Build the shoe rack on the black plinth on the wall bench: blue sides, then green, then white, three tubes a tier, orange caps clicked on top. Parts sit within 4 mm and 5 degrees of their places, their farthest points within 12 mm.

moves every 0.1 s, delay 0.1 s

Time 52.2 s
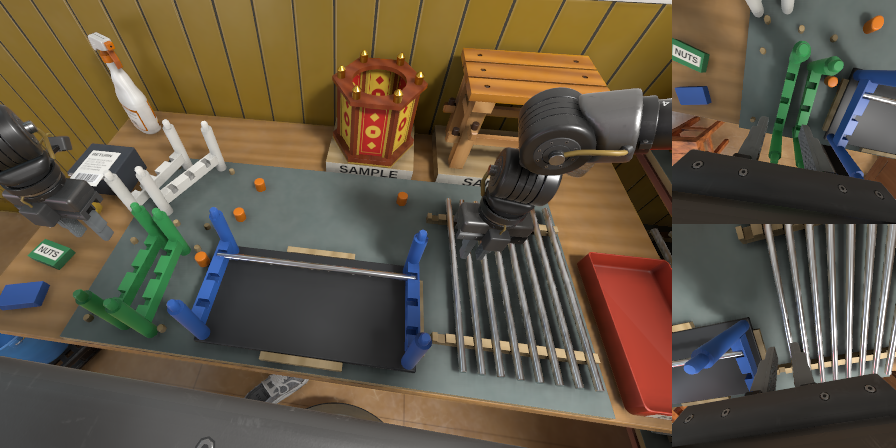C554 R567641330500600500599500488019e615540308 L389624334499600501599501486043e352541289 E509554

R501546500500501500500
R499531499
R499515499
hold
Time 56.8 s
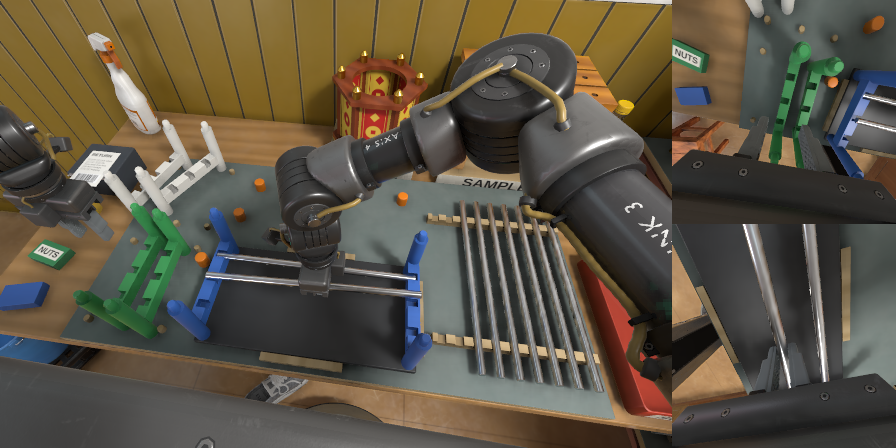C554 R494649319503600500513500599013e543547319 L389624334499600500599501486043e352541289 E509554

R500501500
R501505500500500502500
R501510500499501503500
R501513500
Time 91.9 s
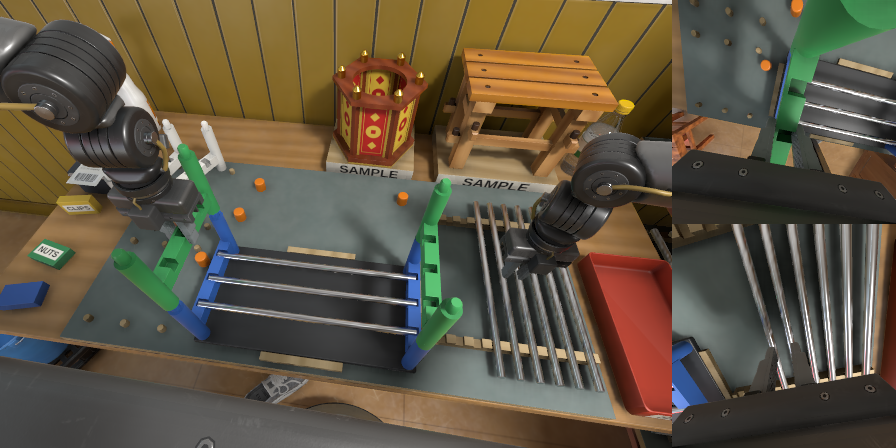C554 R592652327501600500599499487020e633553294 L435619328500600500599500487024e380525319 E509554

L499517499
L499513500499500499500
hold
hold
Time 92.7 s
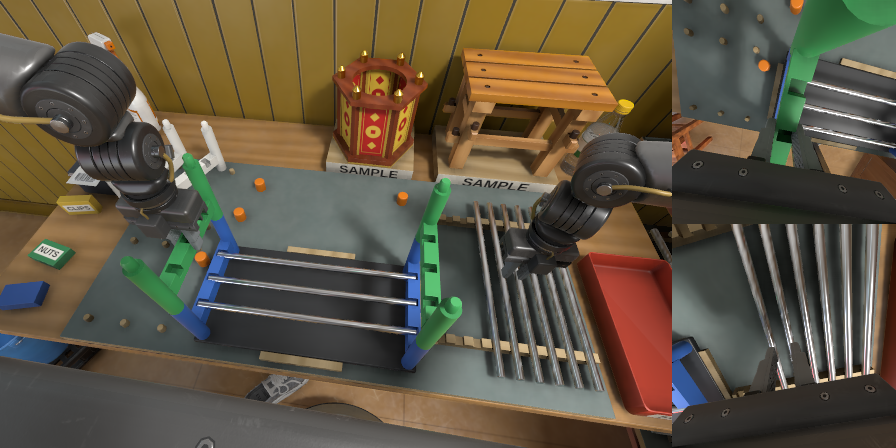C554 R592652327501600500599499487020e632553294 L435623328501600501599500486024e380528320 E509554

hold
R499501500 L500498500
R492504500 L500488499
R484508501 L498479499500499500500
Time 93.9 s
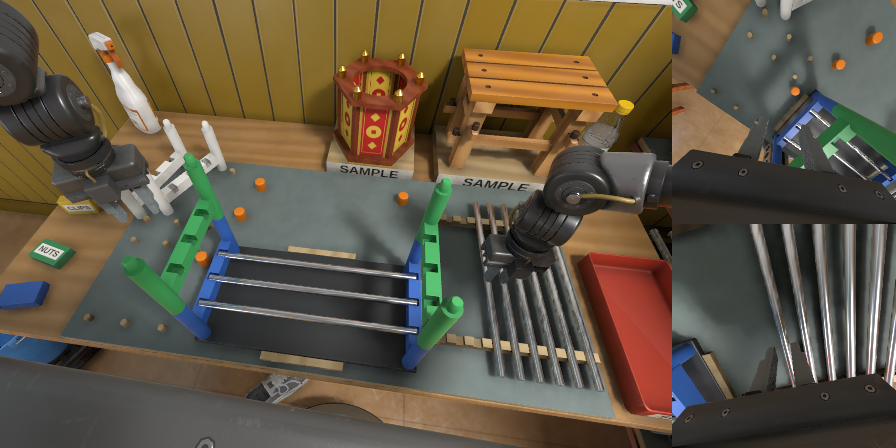C554 R586658328501600500599499487020e628558299 L413614340502600506591496541044e364528304 E509554

L494509549505456497500e513504517
L495509548505457496500e514503517
L494509547505457494500e514506517
L494510548505457494500
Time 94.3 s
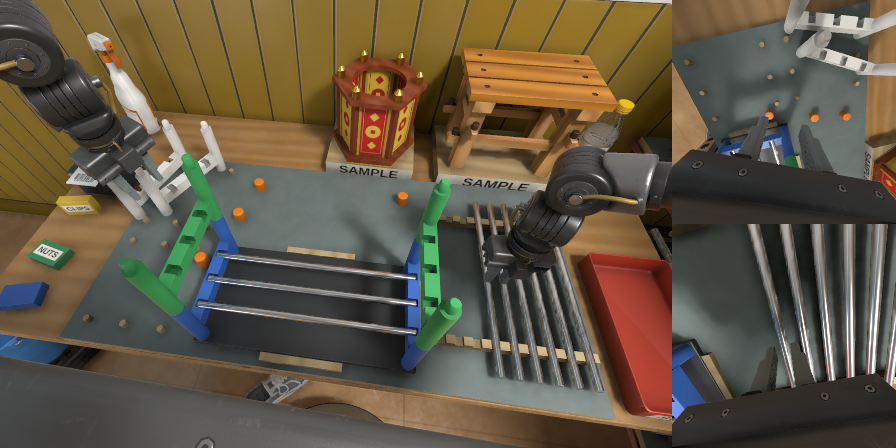C554 R586659328500600500599500487020e628558298 L408618360501599512549489587044e368530310 E509554

L495510548505457493500
L496510548505457492500
L495509549505457492500
R500500500 L495509547505458491500
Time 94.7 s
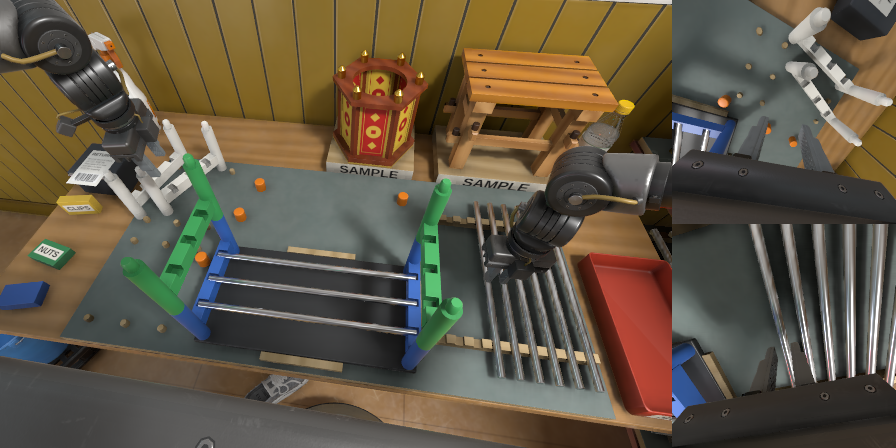C554 R586659328500600500599500487020e628558298 L405622380502598519487482597044e375535317 E509554

L496509547505458490500e524513520
L496509545504460490500
L497507536504469492500
L499505524503479495500
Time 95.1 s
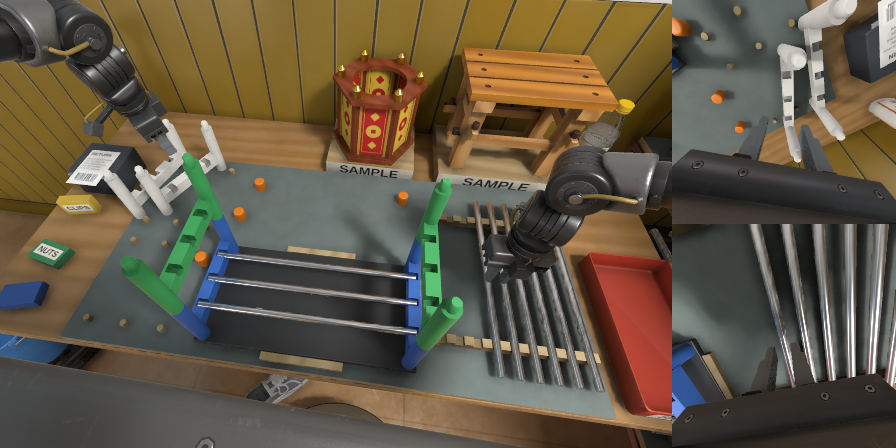C554 R586658328500600500599500487020e628558298 L403625399502597525432483571044e385540326 E509554

L501503512502489497500
L501501504
hold
hold
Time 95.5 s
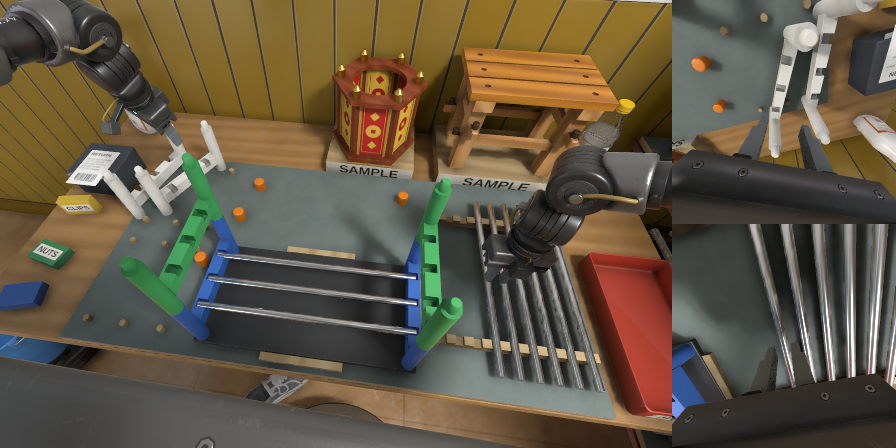C554 R586658328500600500599500487020e628558298 L402627405502596528418485556044e389543328 E509554

hold
hold
L501499500
L501499500
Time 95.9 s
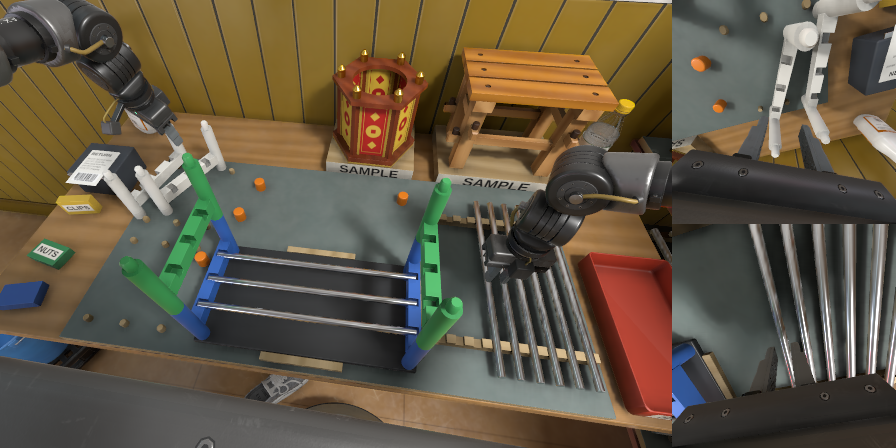C554 R586658328500600500599500487020e628558298 L402627405502596528418485556044e389543328 E509554

hold
hold
R500511500
R500522500
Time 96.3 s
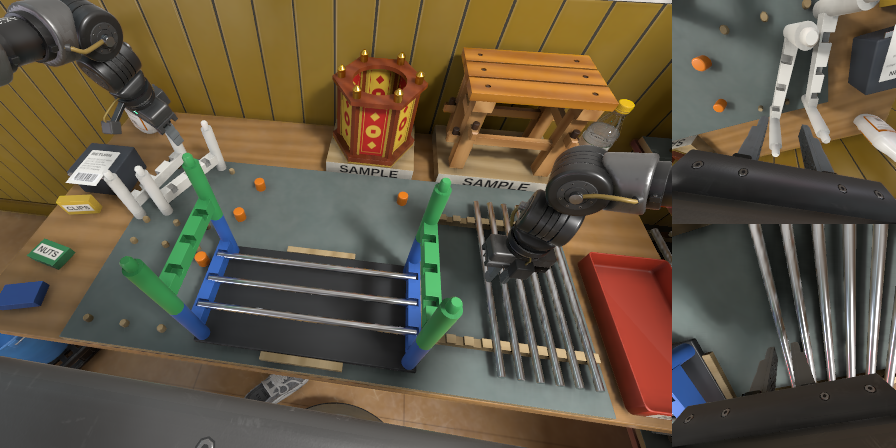C554 R586658328500600500599500487020e628558298 L402627406502596528418485556044e389543329 E509554

R500526500
R500524500
R500515500
hold
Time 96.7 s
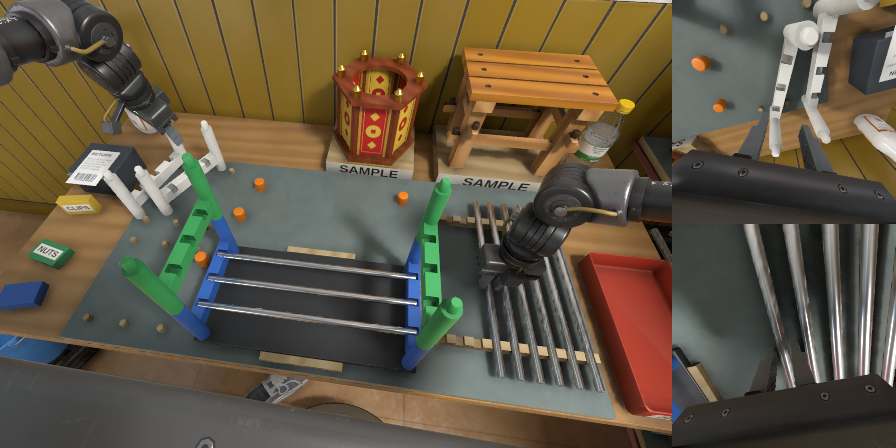C554 R586668328500600499599500487020e626564298 L402627406502596528418485556044e389543328 E509554

R500500500501500500500
R500500500501500500480
hold
hold
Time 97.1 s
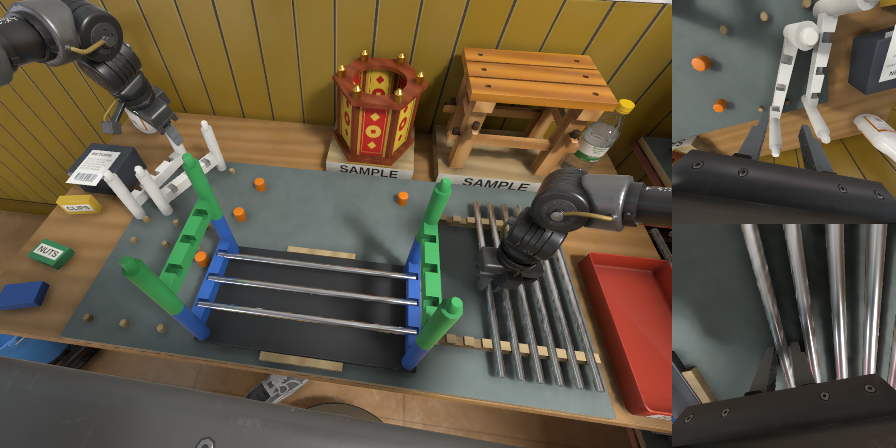C554 R586670328500600500599500487019e627565298 L402627406502596528418485556044e389543329 E509554

hold
hold
hold
R500489500
R500476500
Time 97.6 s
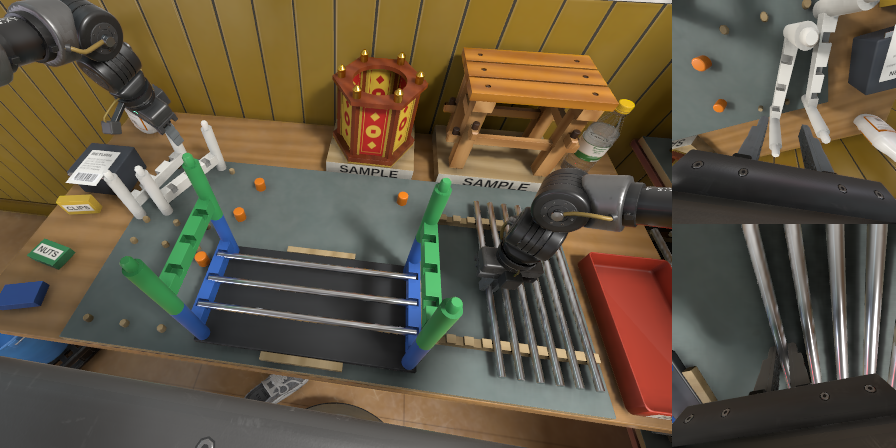C554 R586669328500600500599500487013e627565298 L402627406502596528418485556044e389543329 E509554

R500459500e505471500
R500447499
R500438500
R500436499
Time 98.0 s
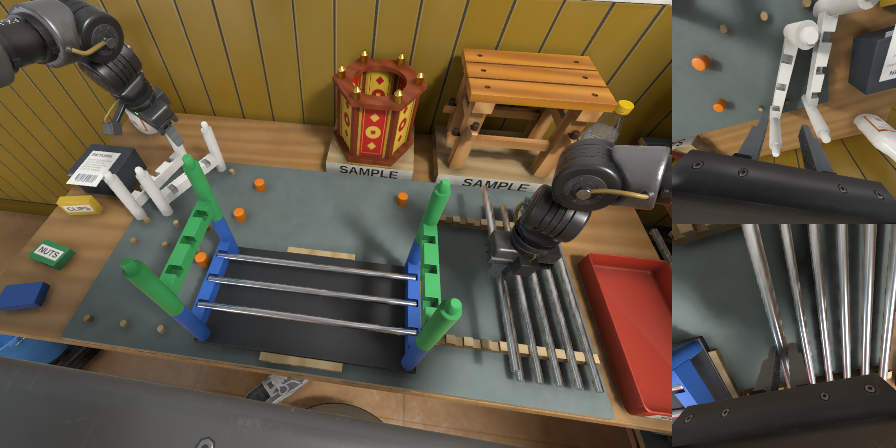C554 R586652328500600501599500487013e629555297 L402627406502596528418485556044e389544328 E509554

R500437500e502452495
R500436500e498445494
R500436500e495441491
R498436500e493445489
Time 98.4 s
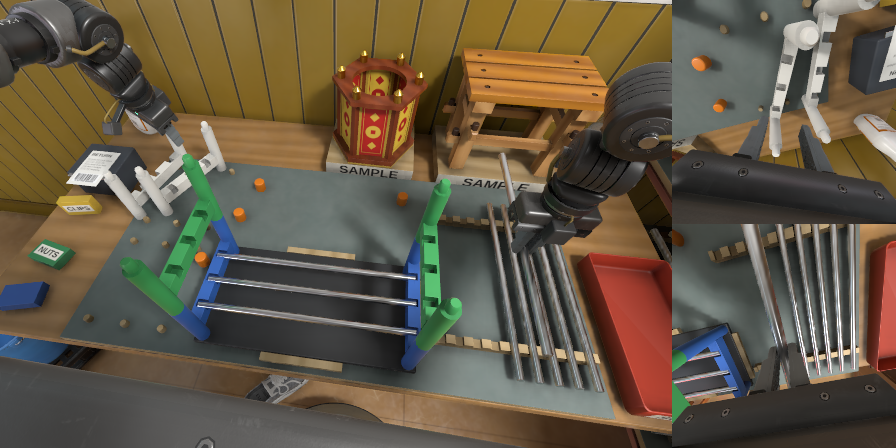C554 R586625328500600501599500487013e631535294 L402627406502596528418485556044e389543328 E509554

R492437500499496500500e487444489
R483441500499492500500e481450493
R469449502500485499500
R456459503500478499500e464463508
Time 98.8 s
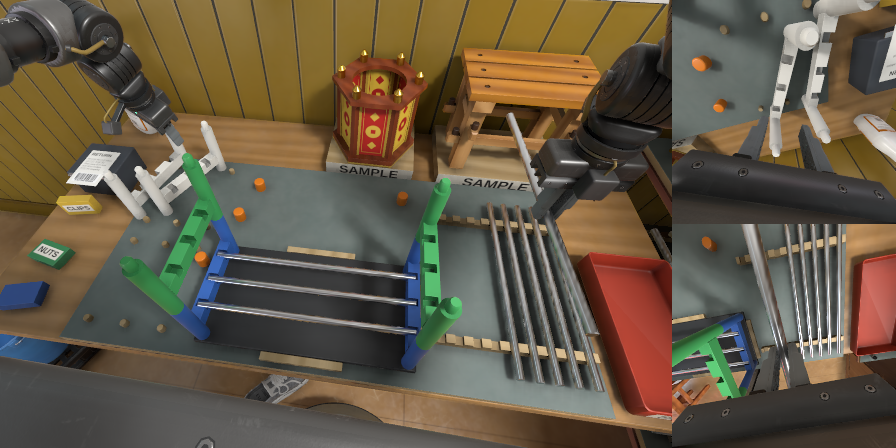C554 R581599328500600500600500494013e626512290 L402627406502596528418485556044e389543329 E509554

R445473504499473499500e454466514
R439483504499470500500e450475518
R438490504500469500500e450485520
R439492504500469500500e449490519
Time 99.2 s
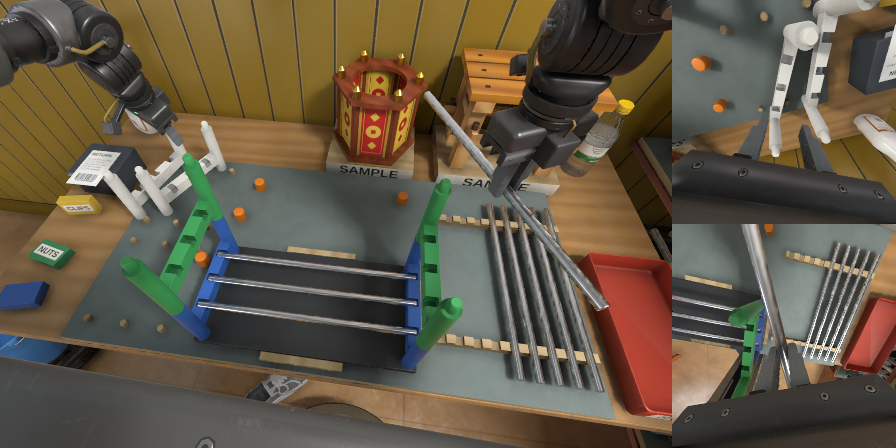C554 R558588329501600500594499535013e608499295 L402627406502596528418485556044e389543328 E509554

R439493504499469500500e446492517
R438493503499469500500e444493513
R438493503500470500500e445496510
R437493504500469500500e444499508
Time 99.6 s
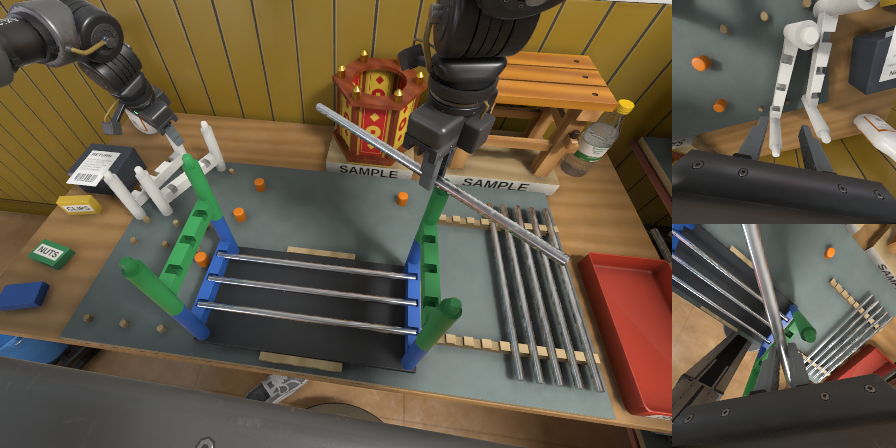C554 R531585331502600500568499573013e585495302 L402627406502596528418485556044e389543328 E509554

R437497503499469500500e441501506
R440505503499470500500e441504503
R448522503500474500500
R459538503500479500500
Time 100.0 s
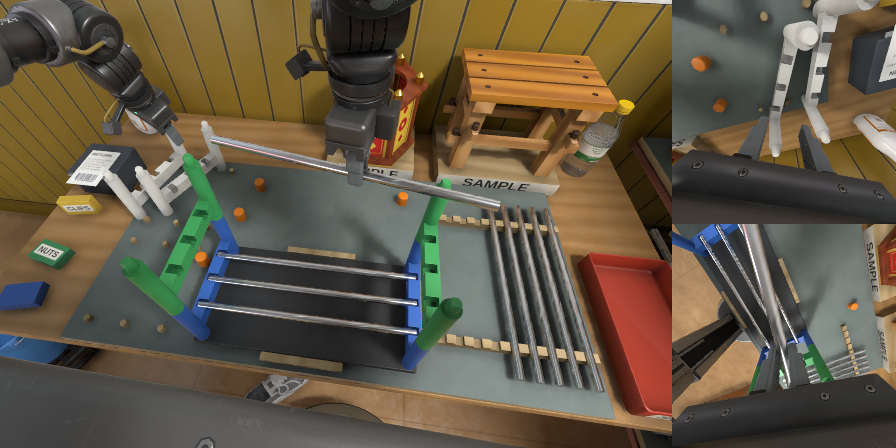C554 R505586333503600499530500595013e560495305 L402627406502596528418485556044e389543329 E509554

R475551502500487501500
R489556502500494501500
R499547501
R502531500
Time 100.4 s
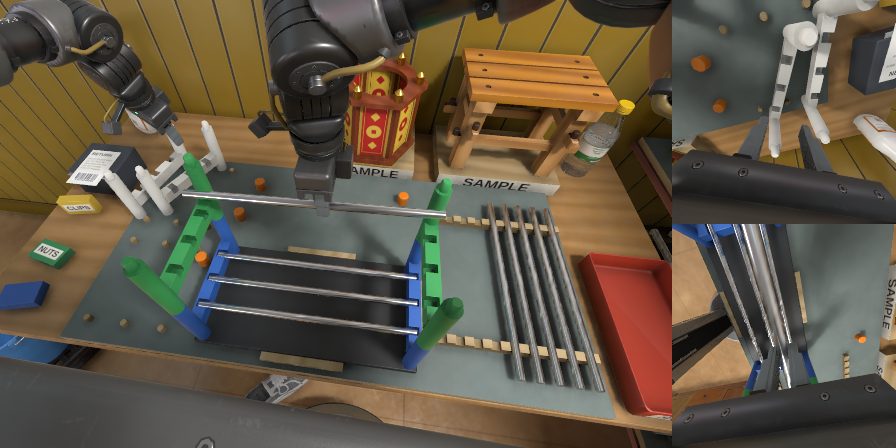C554 R496607333503600499514500599013e546508310 L403627406502596528418485556044e389543328 E509554

R502515499
hold
hold
hold
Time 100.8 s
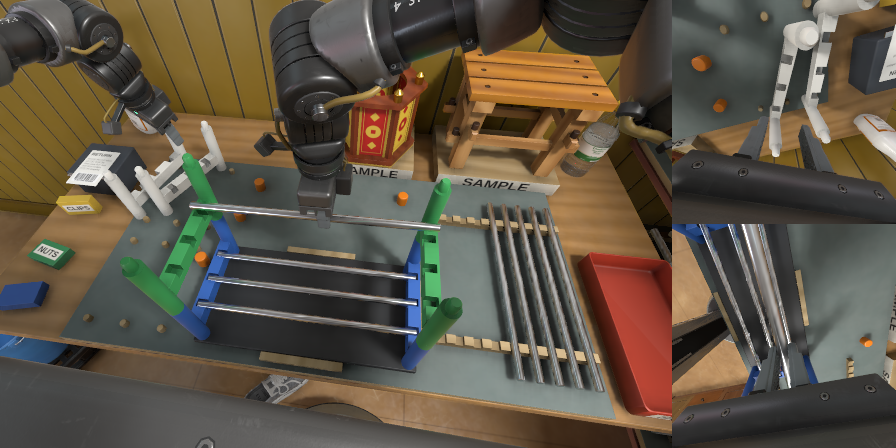C554 R496613333503600500514500599013e546514313 L402627406502596528418485556044e389543329 E509554

R501505500
R502511500500499499500
R501515500
R500516500
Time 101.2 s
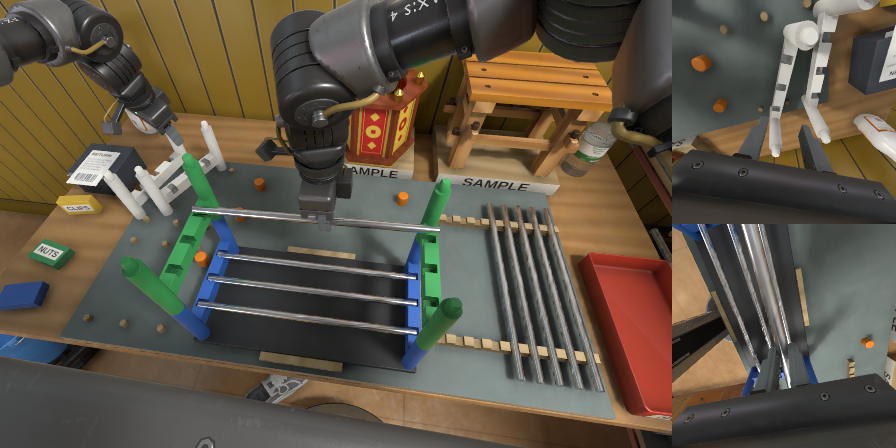C554 R496616333504600499513500599013e545515313 L402627406502596528418485556044e389543328 E509554

R499516500
R500514500
R501511500500500501500
R501509499500500501500
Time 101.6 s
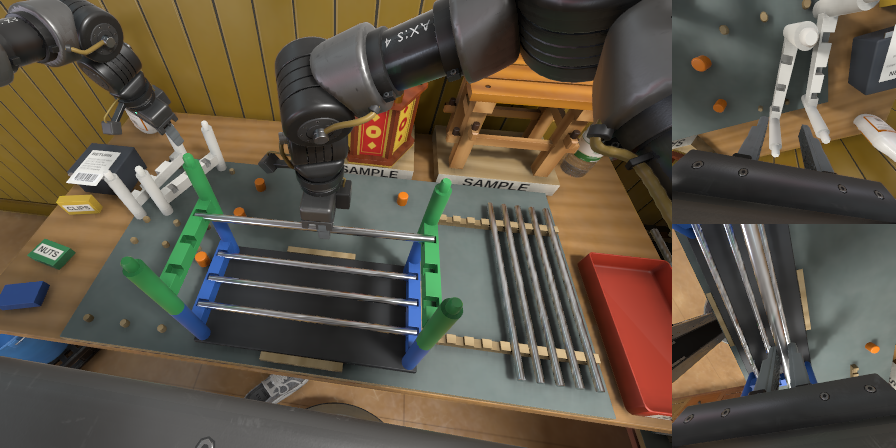C554 R496622334502600500513500599013e545520315 L402627406502596528418485556044e389543329 E509554

R501507499500500501500
R501509499500500502500
R501510499
hold
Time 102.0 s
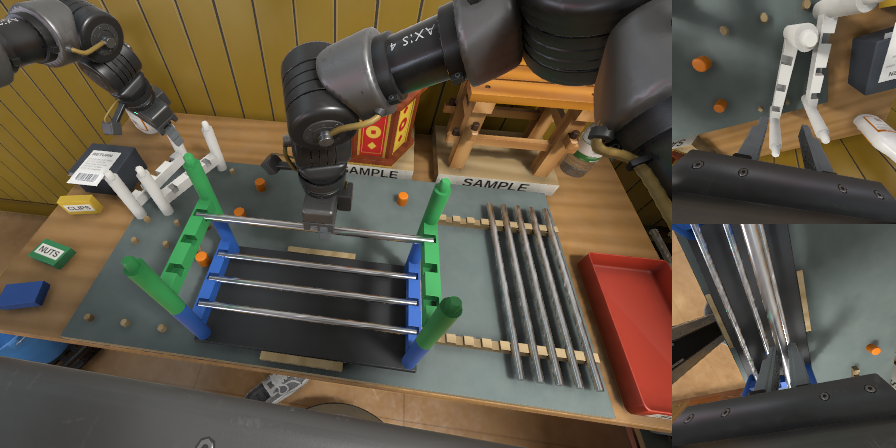C554 R496623334501600501513499599013e546521316 L402627406502596528418485556044e389544329 E509554

hold
hold
R501506499
R501503499499500500510
R501502499499500500507
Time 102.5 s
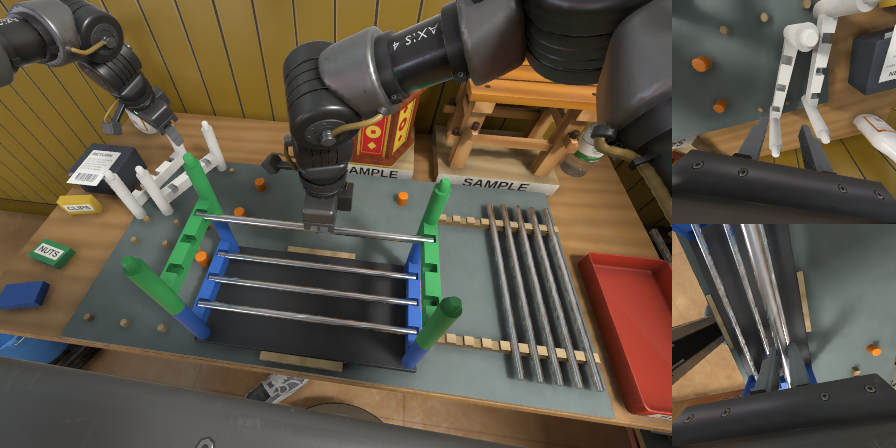C554 R496622334500600501513499599013e547521316 L402627406502596528418485556044e389543329 E509554

hold
hold
R500498500
R500489500
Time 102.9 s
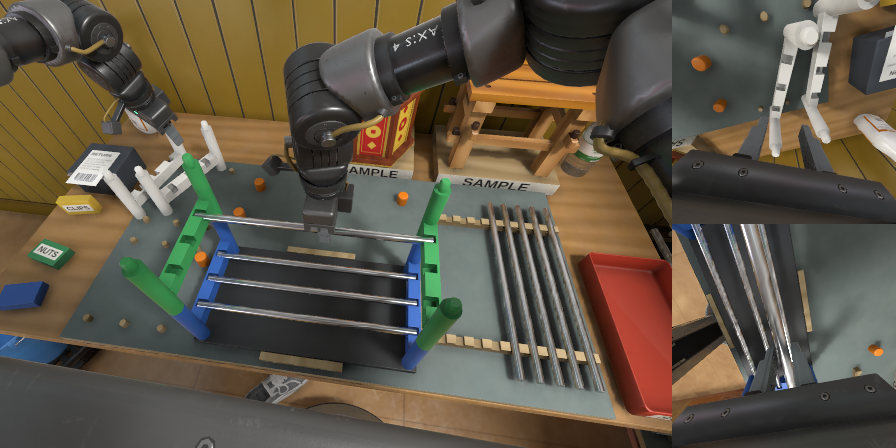C554 R496623333500600500513500599020e547521316 L402627406502596528418485556044e389543328 E509554

R500476500
R500459500
R502446499500501500500
R510440499500504500500e515458483
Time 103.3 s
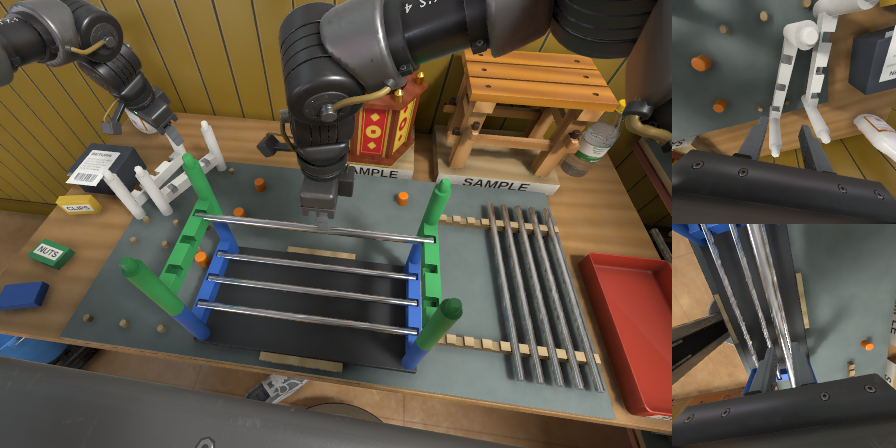C554 R496610333500600500514500599020e548514313 L402627405502596528418485556044e389543328 E509554

R520442498500509500500e524460483
R537455497500517500500e539470487
R552471496499523500500e551481491
R562487497499527500500
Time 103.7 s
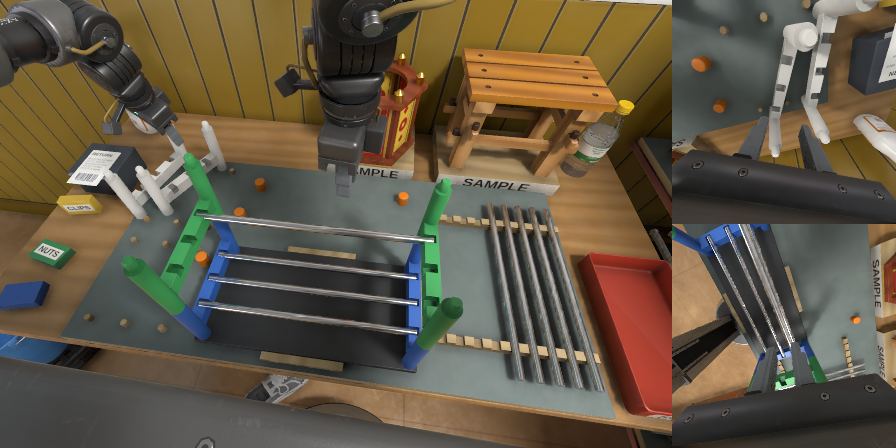C554 R507589333500600501531499595020e559499308 L403627406502596528418485556044e389543329 E509554

R565497497500529500500
R564504496500529500500
R565504495500530500500
R564504495499529500500e555505485
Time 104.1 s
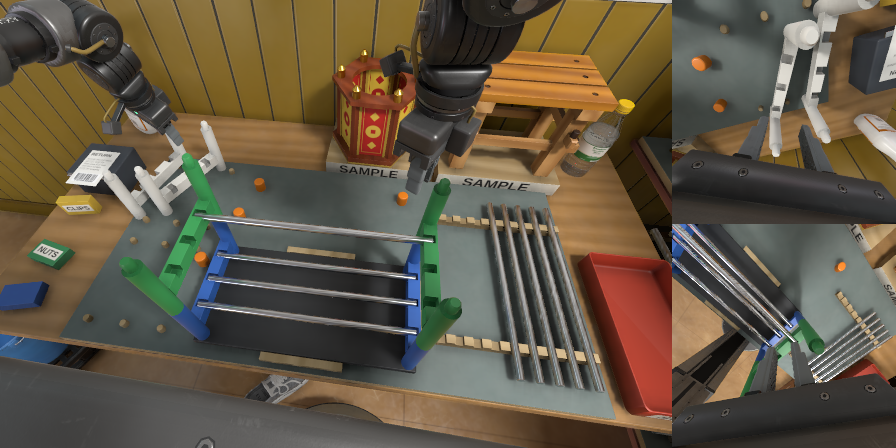C554 R534588331499600500567500574020e584497304 L402627406502596528418485556044e389543328 E509554

R563504495499529499500e551504481
R564504496500529499500e549506479
R563505496500529499500e549509477
R563506496500529500500e546511475
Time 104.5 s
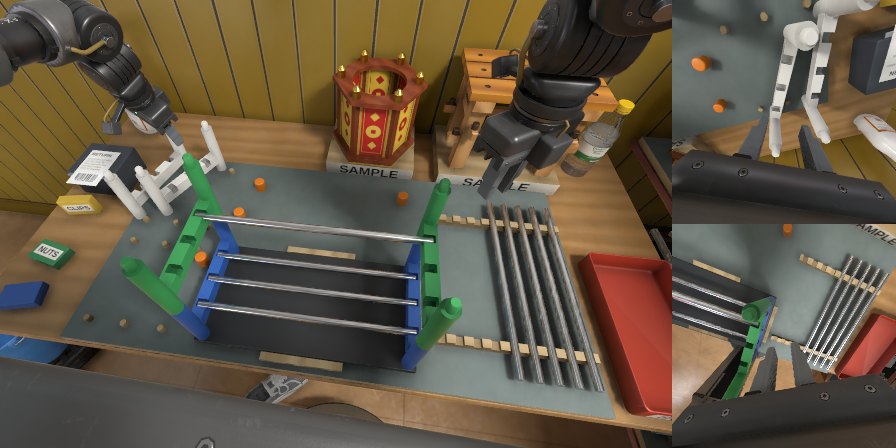C554 R561590329500600500592500539020e607500297 L402627406502596528418485556044e389544329 E509554

R563510495500528500500e543514474
R558520496500526500500e538519478
R551533496500523499500
R536547498500516499500
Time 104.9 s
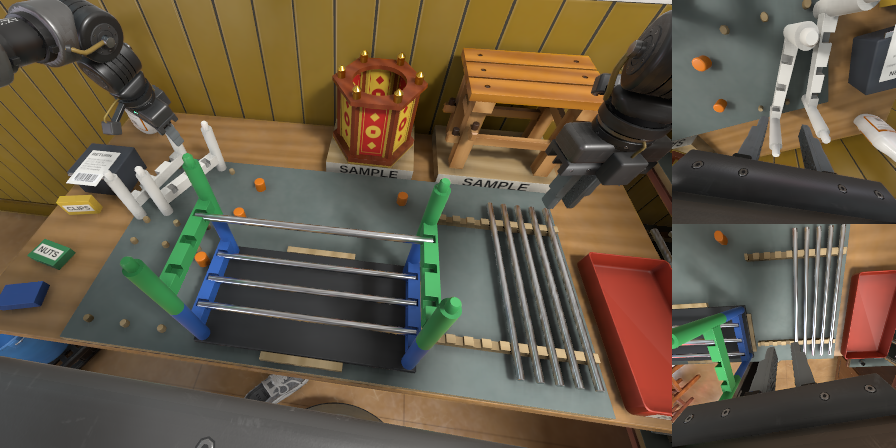C554 R586596327499600500600501500020e626506286 L402627406502596528418485556044e389543329 E509554

R522557499500510500500
R510562500500505500500
R503563500e501538516
R500564500e500545516
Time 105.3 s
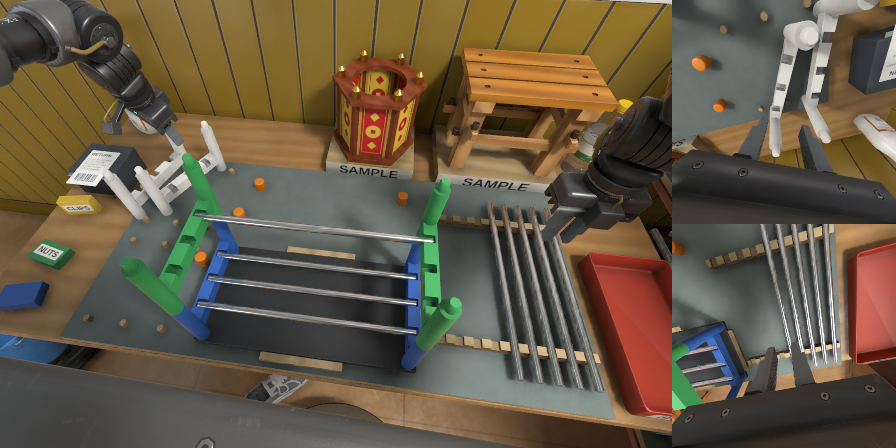C554 R595620327500600500599500486020e634522287 L402627406502596528418485556044e389543328 E509554

R499563500e499549514
R499563499
R499560500e496546509
R500546501e498540504
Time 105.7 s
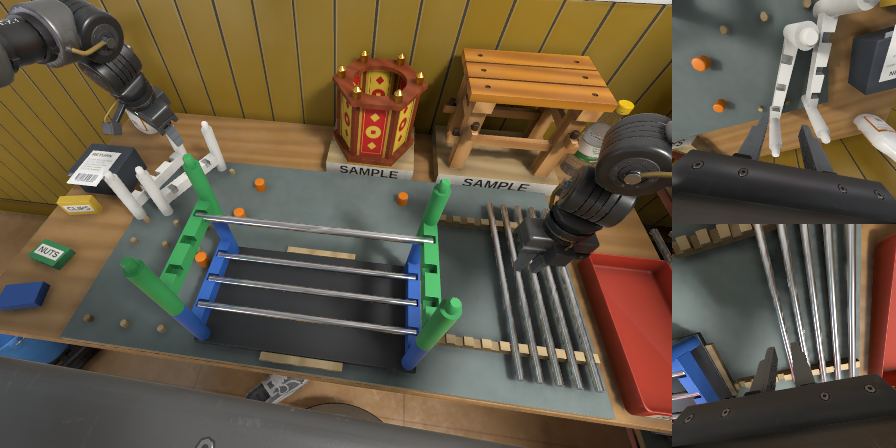C554 R595647327500600500599500486020e633541293 L402627406502596528418485556044e389543329 E509554

R500532500e499528501
R499514500e498513502
R499505499e499505501
Re500501500
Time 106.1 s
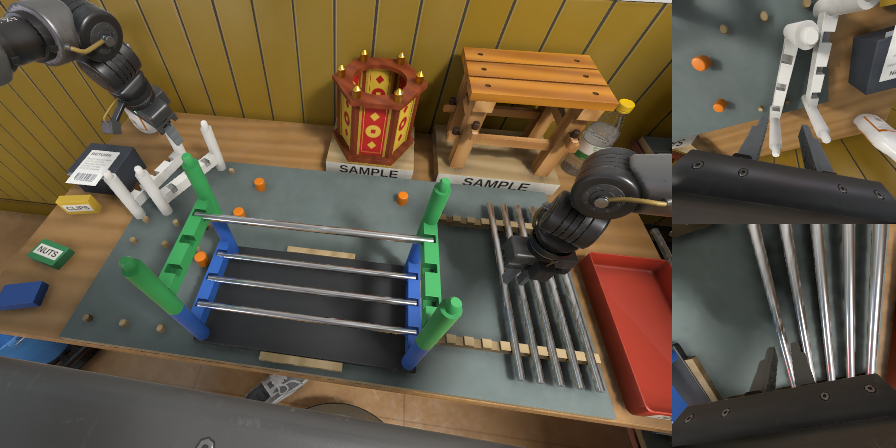C554 R595658327500600500599500486020e632552294 L402626406502596528418485556044e389543328 E509554

R500499500500500500500
R500502500
R500511499
R500521499
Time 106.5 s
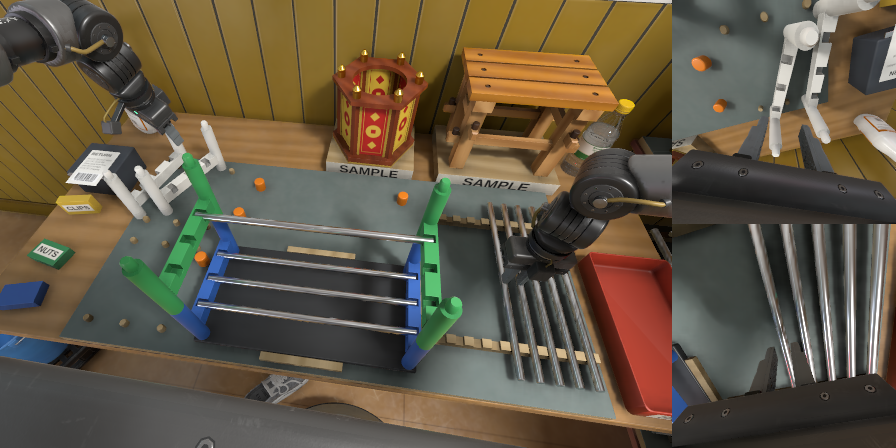C554 R595659327500600500599500486020e632553295 L402627406502596528418485556044e389543329 E509554

R500526499
R500524500
R500515500
hold
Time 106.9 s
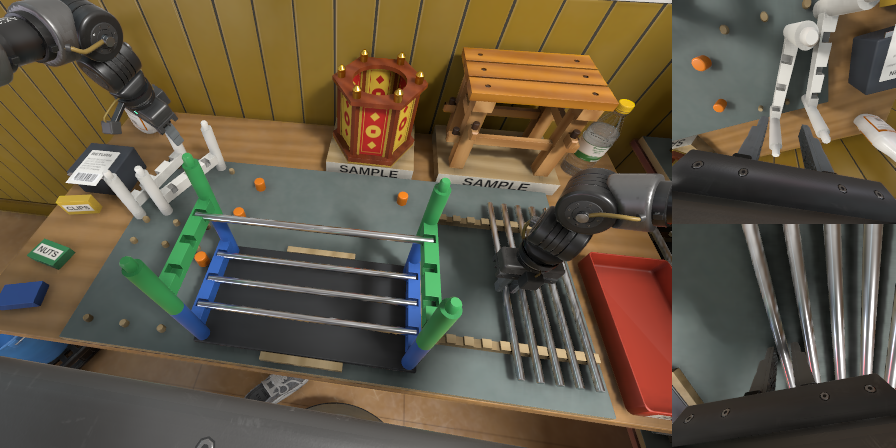C554 R595669327500600500599500486020e630560295 L402627406502596528418485556044e389543328 E509554

hold
R500499499500500500480
hold
R500500500
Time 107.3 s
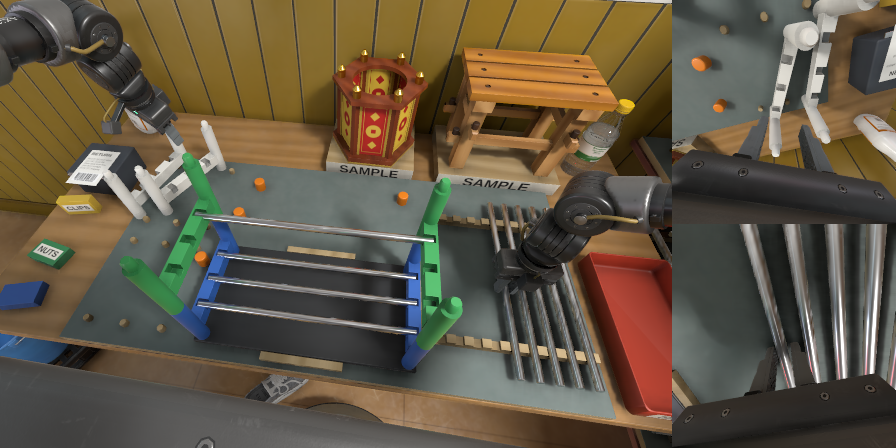C554 R595669327500600500599500486020e630561296 L402627406502596528418485556044e389543329 E509554

hold
hold
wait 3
R501490500
R500477500
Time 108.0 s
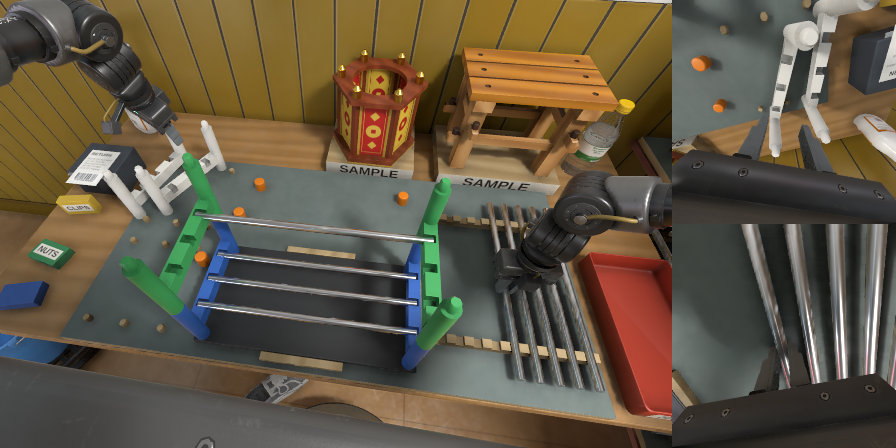C554 R595669326500600500599500487013e630561295 L402627406502596528418485556044e389543328 E509554

R500460500
R499447500
R499440500e507460493
R500438500e504457493
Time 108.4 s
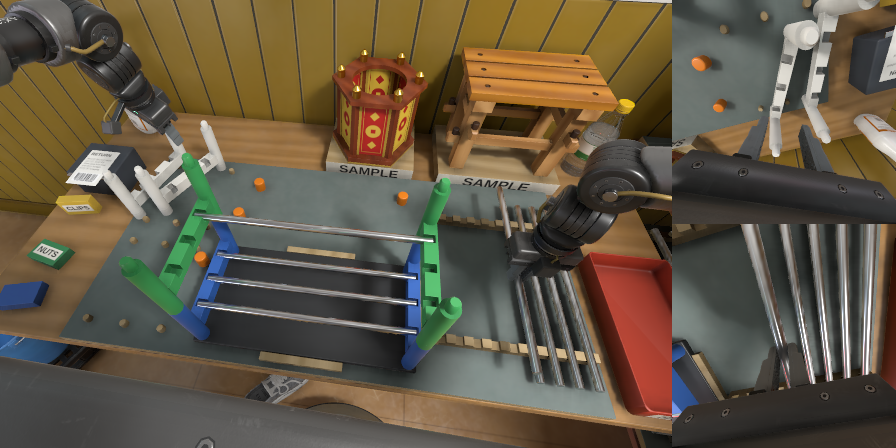C554 R595651327500600500599500486013e633551293 L402627406502596528418485556044e389543328 E509554

R500437500
R500437500
R500437500
R499437499e497454488
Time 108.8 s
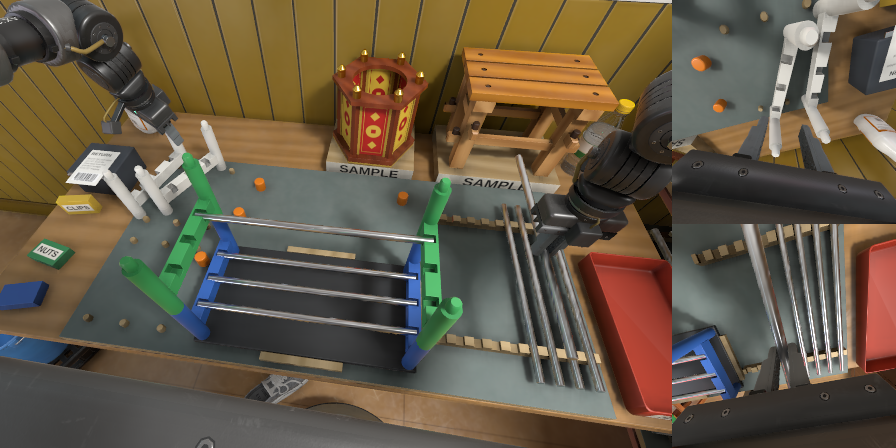C554 R595625327500600500599500487013e636534289 L402627406502596528418485556044e389543328 E509554

R497438499500499500500e492450488
R491439499500496499500e486447489
R479444499499491499500e479453495
R466453498499485499500e475462502
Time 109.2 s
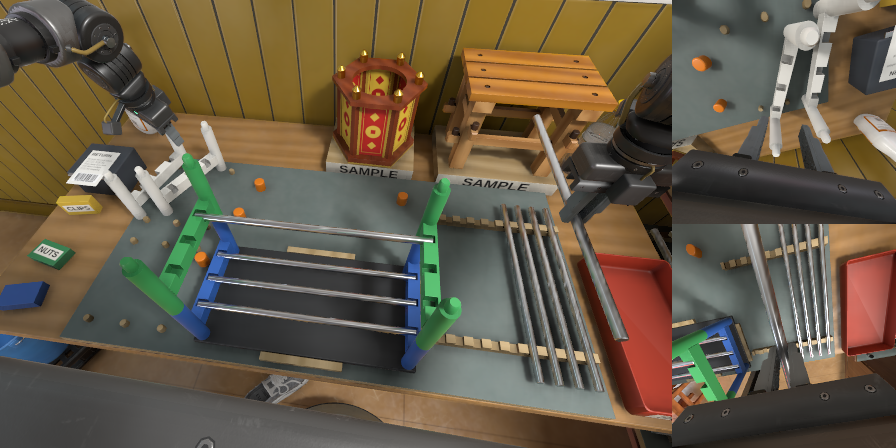C554 R592599326500600501600500490013e633514284 L402627406502596528418485556044e389543329 E509554

R453468497499479500500e470472511
R443481496500475500500
R440492495500473499500
R439497495499473500500
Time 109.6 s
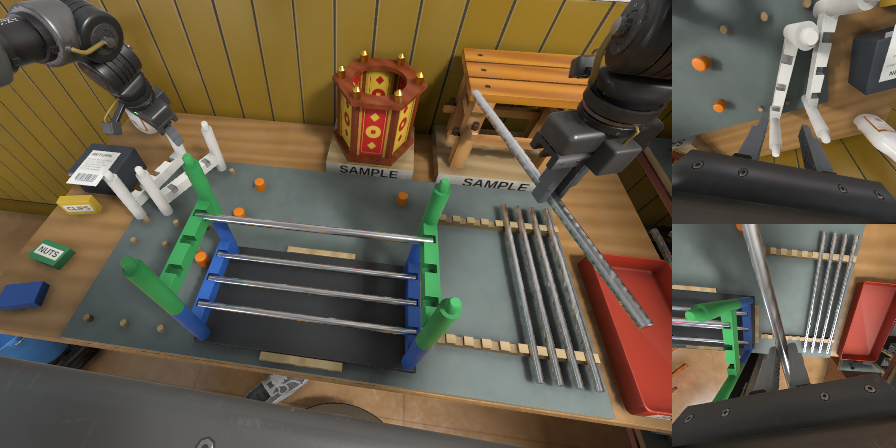C554 R572587325502600500598498522013e620501288 L402627406502596528418485556044e389543329 E509554

R437499495499472500500
R438499496499473500500e450490521
R438499495499472500500
R437498495499472500500
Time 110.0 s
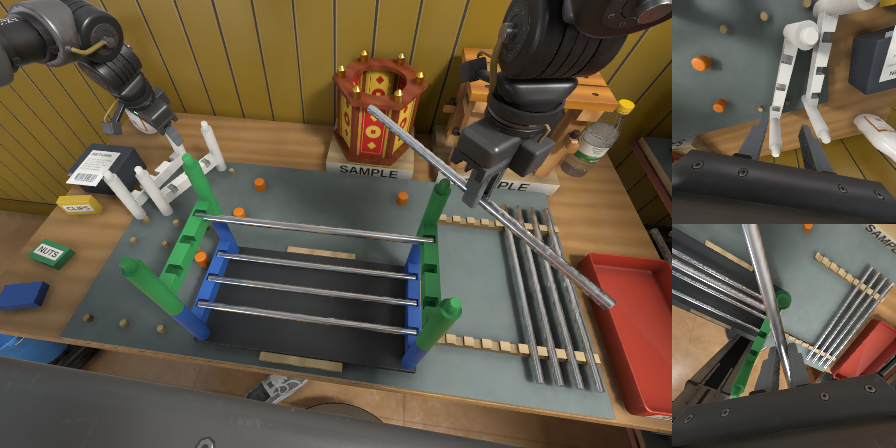C554 R546586323503600499581498559013e600497298 L402627406502596528418485556044e389543328 E509554

R437498495500472500500
R438500495500473500500
R438502495499473500500e441497506
R440506495499473500500e442504506
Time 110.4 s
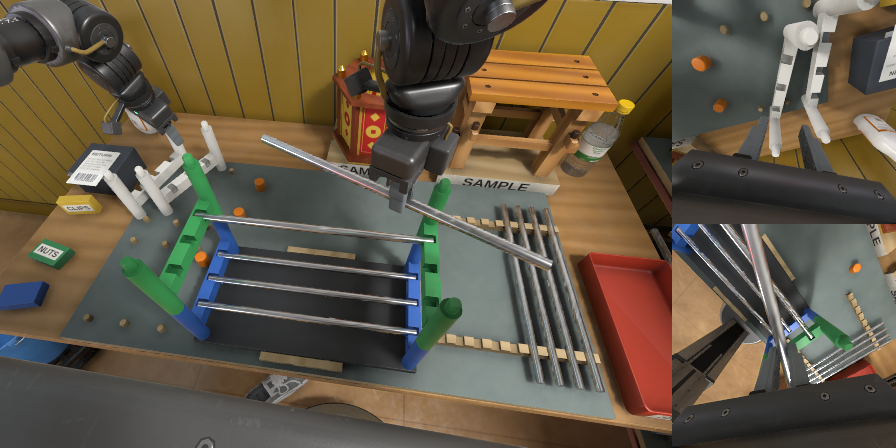C554 R519586321504600500550499586013e576495304 L402627406502596528418485556044e389543328 E509554

R446518496499475500500e447515508
R453532496499479500500
R468545498500486500500
R482551499500492501500
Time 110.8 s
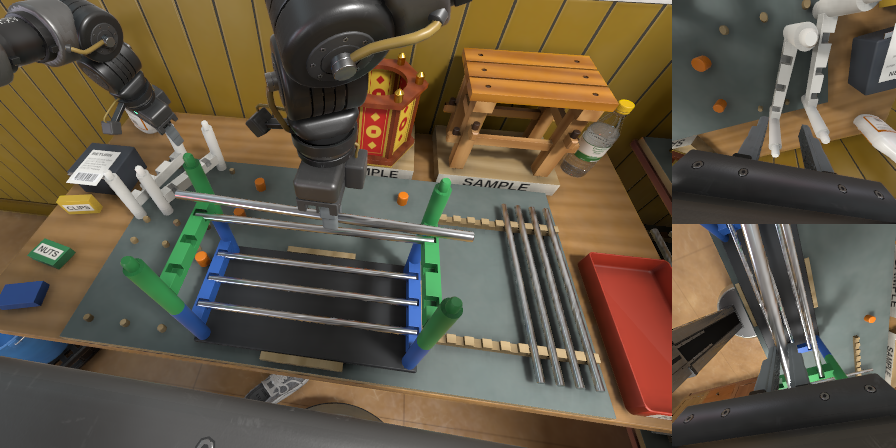C554 R497596319505600499519500598013e553500307 L403627406502596528418485556044e389543329 E509554

R494543500500497501500
R500530500
R502514500
R501505499
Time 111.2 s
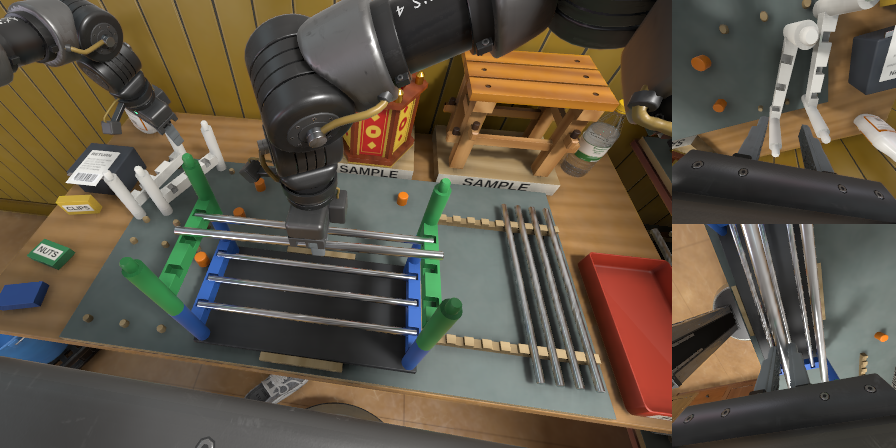C554 R494612319505600499514500599013e545512312 L402627406502596528418485556044e389543328 E509554

hold
hold
R501505500500499500500
R502511500
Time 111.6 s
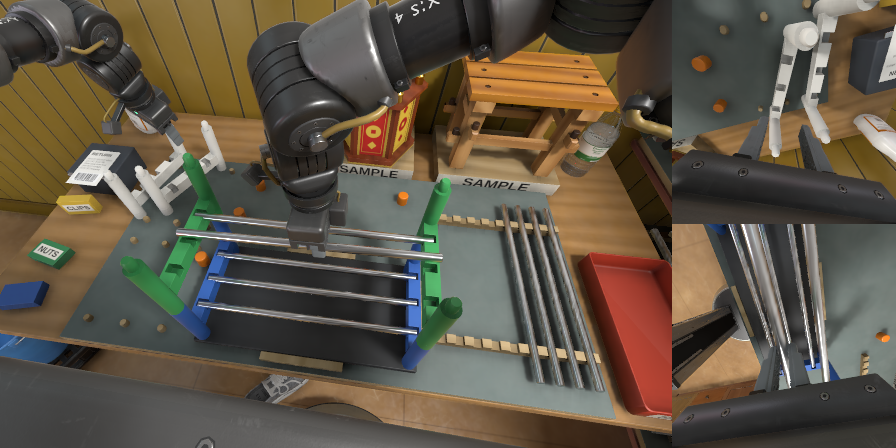C554 R494612319505600499514500599013e545513313 L402627406502596528418485556044e389543329 E509554

R501515500
R500516500
R499515500
R499514499
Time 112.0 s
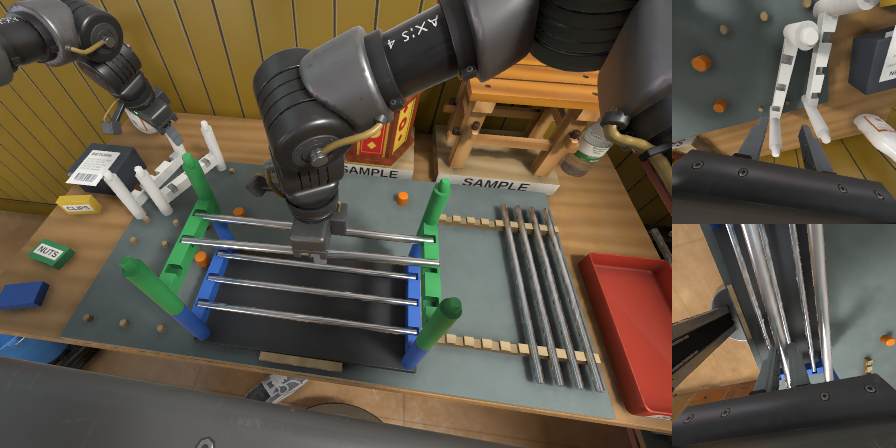C554 R494619319505600499513500599013e544517314 L402627406502596528418485556044e389543328 E509554

R500511499501500501500
R501509500501500501500
R501507500500500501500
R501509500500500502500
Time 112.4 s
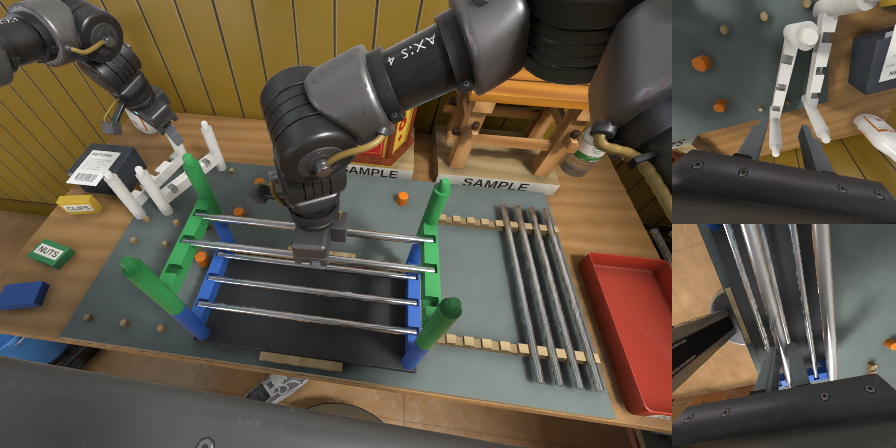C554 R494622319502600500513499599013e545520315 L402627406502596528418485556044e389543329 E509554

hold
hold
R501506500
R501503500500500500510
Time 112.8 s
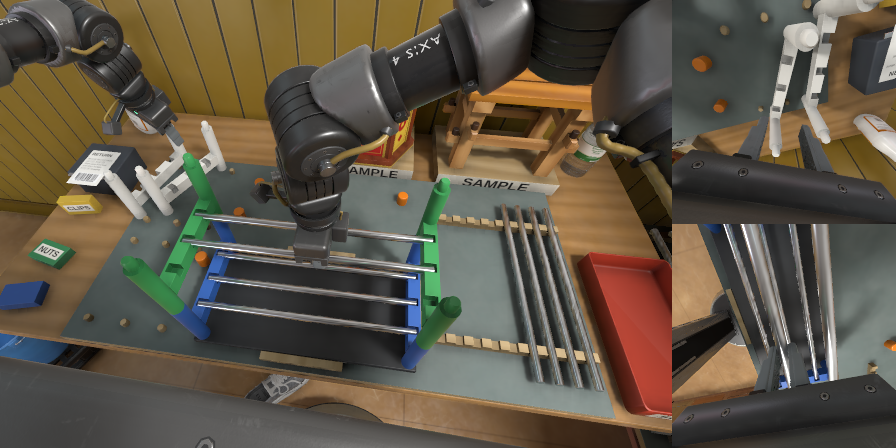C554 R494622319501600501514499599013e546520316 L402627406502596528418485556044e389543329 E509554

R501502500500500500507
hold
hold
R500497500
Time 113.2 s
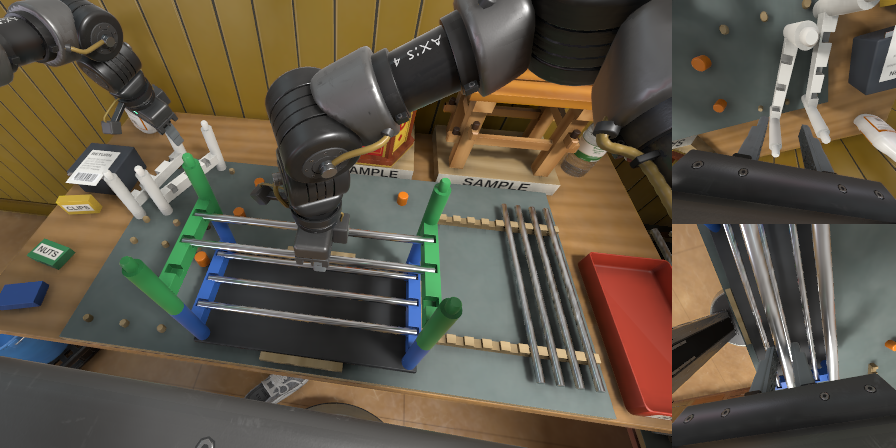C554 R494623319501600500514499599020e546520315 L402627406502596528418485556044e389543328 E509554

R500489500
R501478500
R505462500500501500500
R511451500500504500500e518463488
